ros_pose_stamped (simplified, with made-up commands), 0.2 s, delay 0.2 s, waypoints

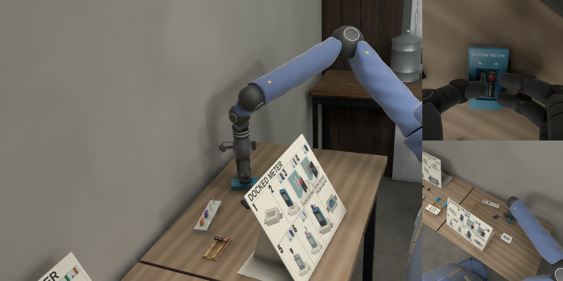R 764 -136 26, 0 -1 -100, 42 -91 1, 15, tips 0 -20 158, 15 18 160, -15 18 160. Base. Camera 168 1326 894, 40 -82 -40, -91 -40 -10
pose: {position: {x: 0.7636, y: -0.1356, z: 0.0257}, orientation: {x: 0.977, y: 0.214, z: -0.003, w: 0.005}}
gripper: {position: 0.0152}
thumb: {thumb_x: 0.0000, thumb_y: -0.0200, thumb_z: 0.1584}
index: {index_x: 0.0152, index_y: 0.0176, index_z: 0.1599}
middle: {middle_x: -0.0152, middle_y: 0.0178, middle_z: 0.1597}
base: {forward: 0.0000, left: 0.0000, turn_left: 0.000}

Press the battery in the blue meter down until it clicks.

pose: {position: {x: 0.7634, y: -0.1358, z: 0.0266}, orientation: {x: 0.976, y: 0.217, z: -0.005, w: 0.001}}
gripper: {position: 0.0144}
thumb: {thumb_x: 0.0000, thumb_y: -0.0201, thumb_z: 0.1593}
index: {index_x: 0.0152, index_y: 0.0178, index_z: 0.1599}
middle: {middle_x: -0.0152, middle_y: 0.0179, middle_z: 0.1597}
base: {forward: 0.0000, left: 0.0007, turn_left: 0.000}
